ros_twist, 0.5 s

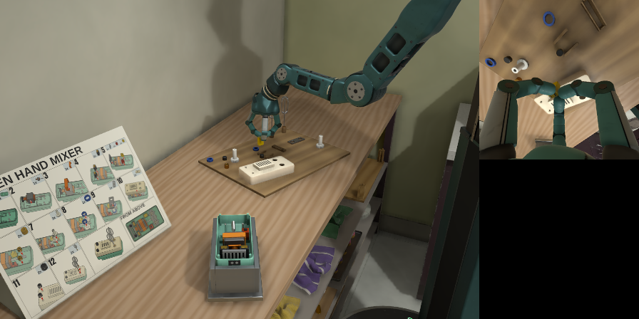R 468 -339 102, 6 2 -100, -86 51 -4, 9, tips 0 -15 136, 7 4 132, -13 7 136. Base. Camera 511 1020 702, 2 -89 -45, -100 -2 -1

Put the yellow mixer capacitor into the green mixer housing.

twist: {linear: {x: 0.056, y: 0.221, z: 0.039}, angular: {x: 0.00, y: 0.00, z: 0.46}}
gripper: {position: 0.000}
thumb: {thumb_x: 0.000, thumb_y: 0.000, thumb_z: 0.000}
index: {index_x: 0.000, index_y: 0.000, index_z: 0.000}
middle: {middle_x: 0.000, middle_y: 0.000, middle_z: 0.000}
cmd_vel: {linear: {x: 0.000, y: 0.000}, angular: {z: 0.000}}
